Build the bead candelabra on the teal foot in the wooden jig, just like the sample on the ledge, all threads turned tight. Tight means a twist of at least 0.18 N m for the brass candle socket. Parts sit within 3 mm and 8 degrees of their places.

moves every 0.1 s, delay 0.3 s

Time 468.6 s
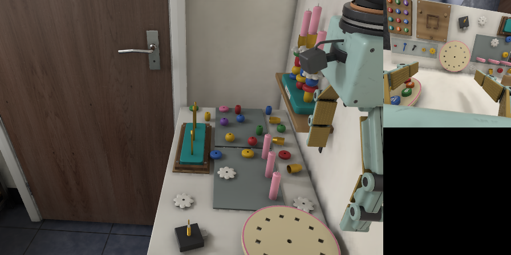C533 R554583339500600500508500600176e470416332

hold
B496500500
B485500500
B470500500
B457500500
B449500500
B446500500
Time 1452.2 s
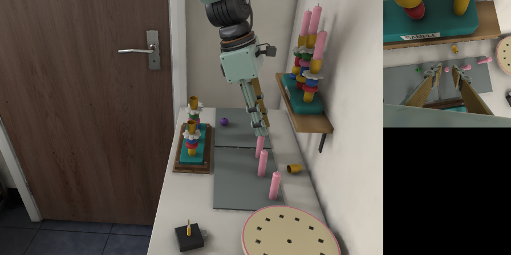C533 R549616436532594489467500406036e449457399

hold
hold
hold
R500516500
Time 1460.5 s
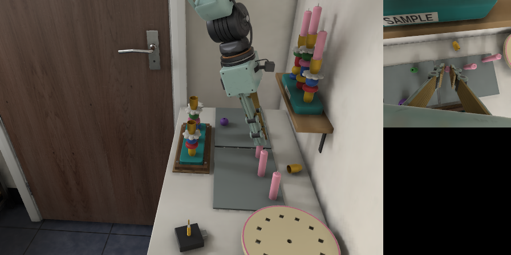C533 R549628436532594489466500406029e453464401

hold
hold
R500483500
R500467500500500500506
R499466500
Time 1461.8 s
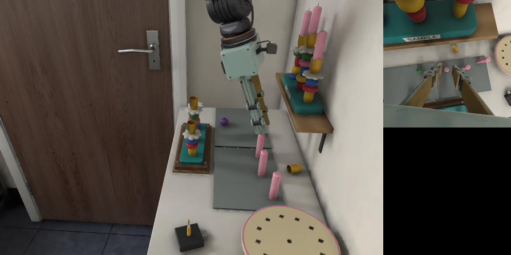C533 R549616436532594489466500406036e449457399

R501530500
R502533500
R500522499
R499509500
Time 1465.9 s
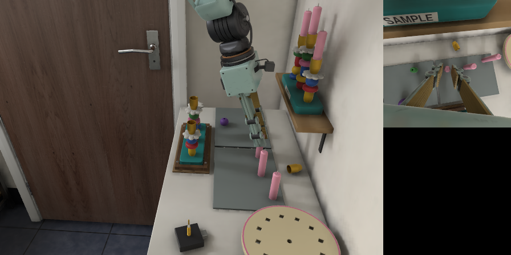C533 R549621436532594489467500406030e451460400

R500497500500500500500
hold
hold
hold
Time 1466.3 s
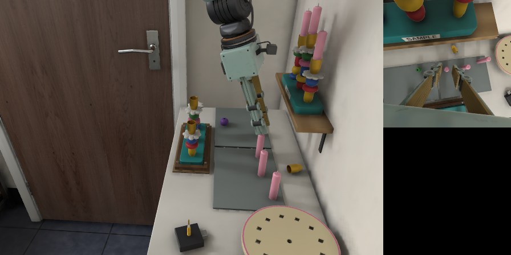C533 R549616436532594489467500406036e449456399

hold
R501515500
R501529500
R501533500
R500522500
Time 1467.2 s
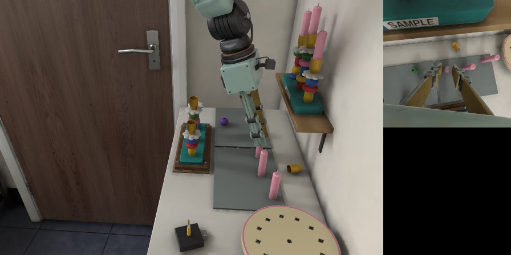C533 R550627436532594488467500406036e453464401

hold
hold
hold
hold
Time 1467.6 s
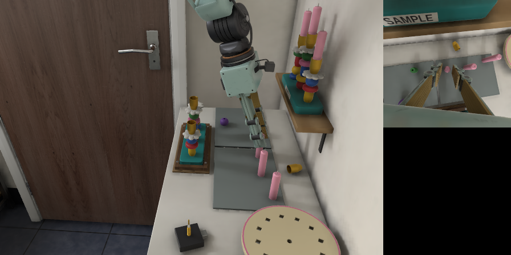C533 R550628436532594488467500406033e453464401

hold
R500500500500500500493
R500500500500500500504
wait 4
R500491500
R500484500
R499490500
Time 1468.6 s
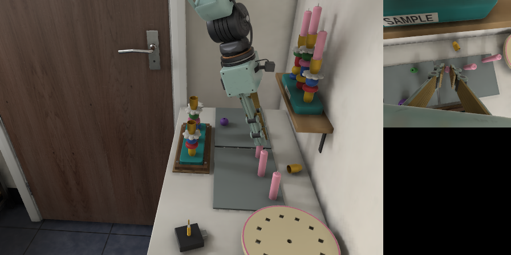C533 R550628436532594488467500406018e453464401

R500504500
R501512500
R500510500
R500506500
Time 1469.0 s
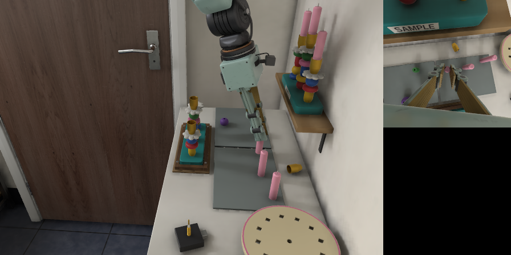C533 R549625436532594488467500406018e452462401

hold
hold
hold
R500501500500500500511
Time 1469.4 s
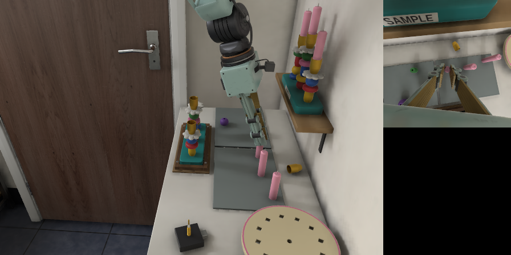C533 R550628436532594488467500406018e453464401

hold
R500500500
hold
hold
hold
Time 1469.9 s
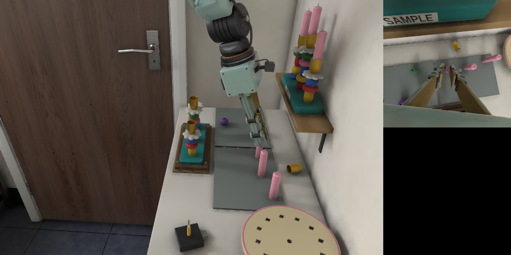C533 R550628436532594489467500406028e453464401

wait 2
R500483500
R500468500500500500506
R499467500
R499481501
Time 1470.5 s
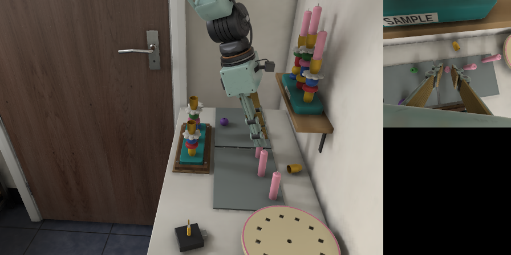C533 R550626436532594488467500406030e452462401

R500493500
hold
hold
hold
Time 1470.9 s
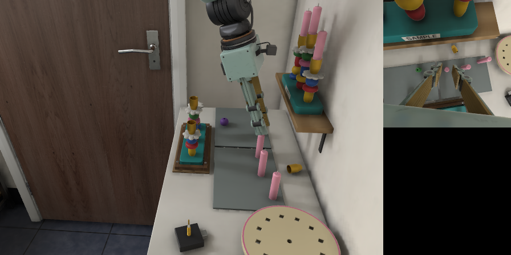C533 R549616436532594489467500406036e449456399

hold
hold
R500516500
R500530500
R500533500
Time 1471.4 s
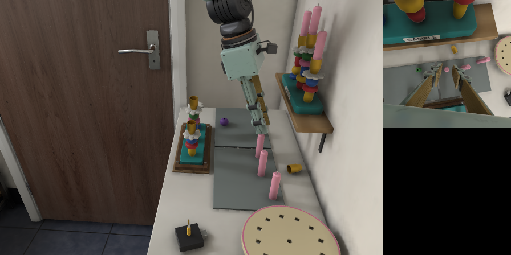C533 R549616436532594489467500406036e449456399

R499522500
R500510501
hold
hold
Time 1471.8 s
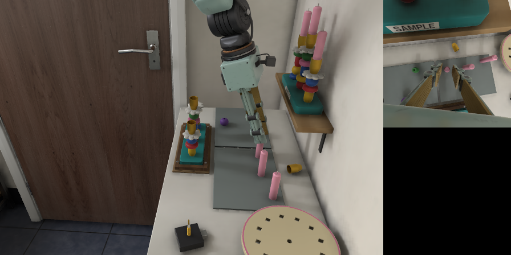C533 R549626436532594488467500406036e452463401

R500499499500500500478
hold
R500500500
hold
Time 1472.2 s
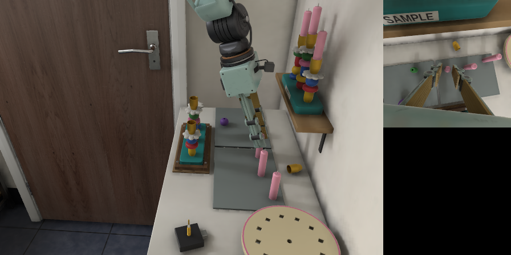C533 R549628436532594488467500406036e453464401

hold
hold
R500491500501500500493
R500484500500500500504
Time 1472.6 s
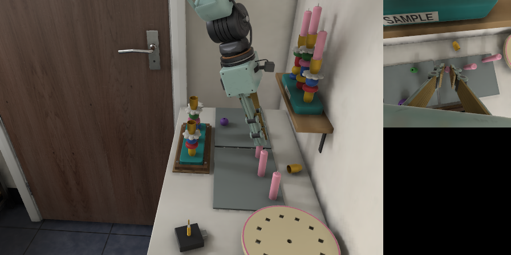C533 R549628436532594488467500406019e453464401

R499490499
R500505500
R501512500500500500500
R501510501
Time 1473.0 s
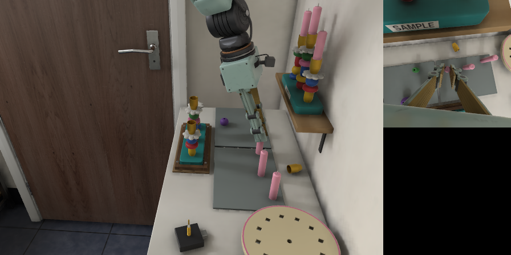C533 R549624436532594489467500406018e451461400

hold
R500502500
hold
hold
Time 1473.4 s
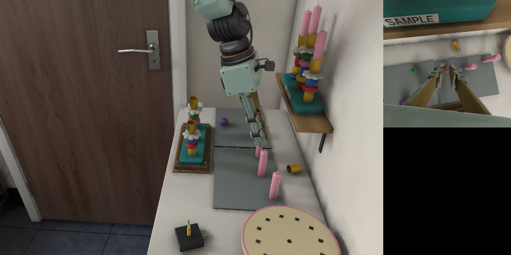C533 R550628436532594489467500406018e453464401

R500501500500500500511
hold
hold
hold
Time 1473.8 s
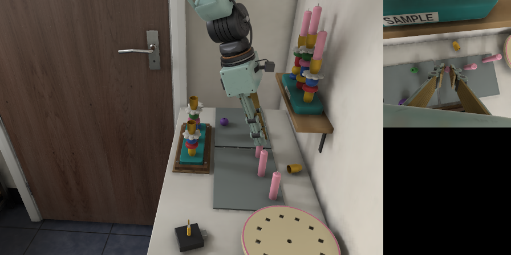C533 R550628436532594489467500406021e453464401

hold
hold
R500482499
R500467499500500500506
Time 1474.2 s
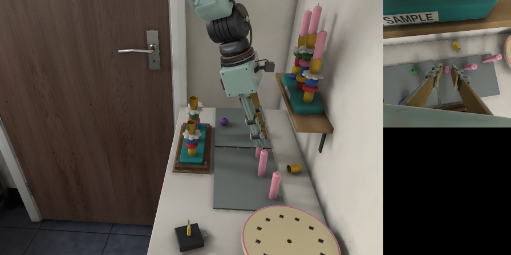C533 R550628436532594489467500406030e453464401

R498466500
R499481501
R500493500
hold
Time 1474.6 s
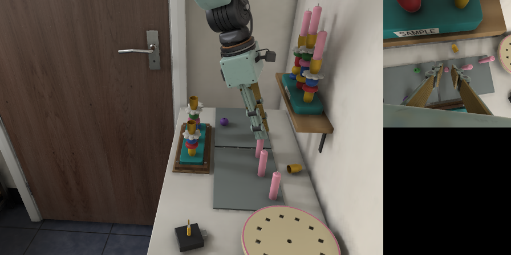C533 R549617436533594489467501406035e449457399

hold
hold
hold
hold
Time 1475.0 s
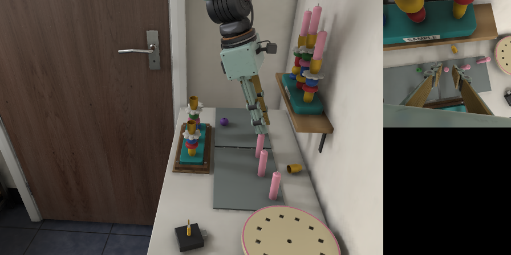C533 R549616436532594489467500406036e449456399

R500516500
R500530500
R501533501
R500522500
R500510501
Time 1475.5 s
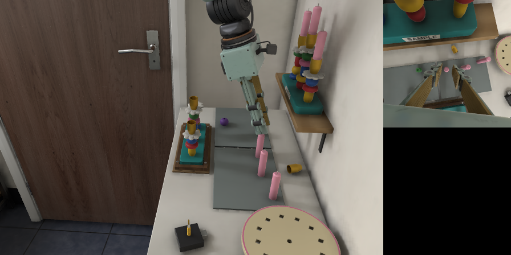C533 R549620436532594489467500406036e451460400

hold
hold
R500499499500500500478
hold
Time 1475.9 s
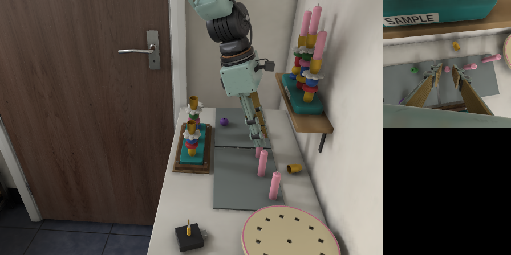C533 R550628436532594489467500406036e453464401

R500500500
hold
hold
hold
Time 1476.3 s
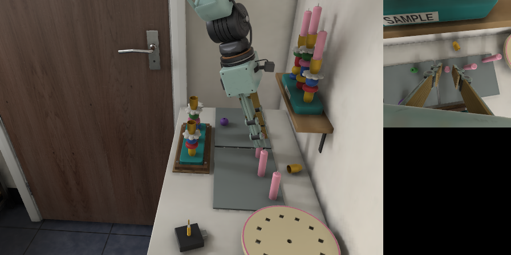C533 R550628436532594489467500406036e453464401

hold
hold
hold
R500500500500500500493
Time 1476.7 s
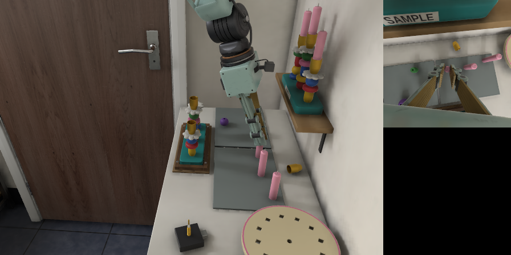C533 R550628436532594489467500406018e453464401

R500500500500500500504
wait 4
R500491500
R500484500
R499490499
R500504499
R501512500
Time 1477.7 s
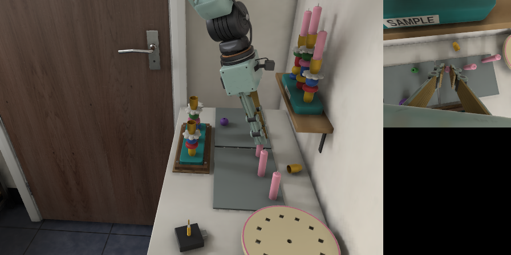C533 R549624436532594489467500406018e452462401

R500510500
R500506500
hold
hold
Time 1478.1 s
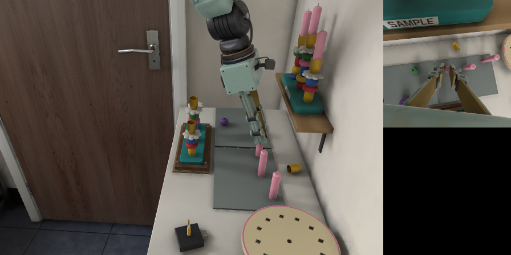C533 R549628436532594488467500406018e453464401

hold
R500501500500500500511
hold
R500500500
hold
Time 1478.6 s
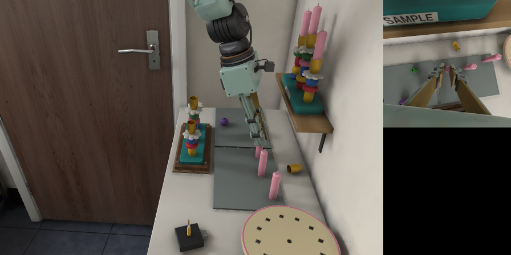C533 R549628436532594489467500406018e453464401

hold
hold
R500483500
R500468500500500500506
